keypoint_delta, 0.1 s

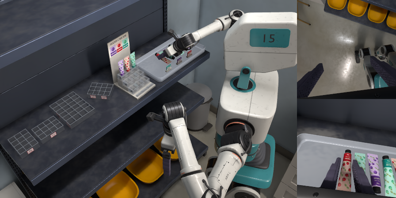R 32 1048 1423, -50 71 50, 70 0 71, 31. L 49 973 665, 0 100 0, 33 0 94, 128. Base. Camera 2079, -3 70 71, 100 4 0

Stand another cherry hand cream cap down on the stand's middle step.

R499506499501501501501501501 L500500500 B500500500
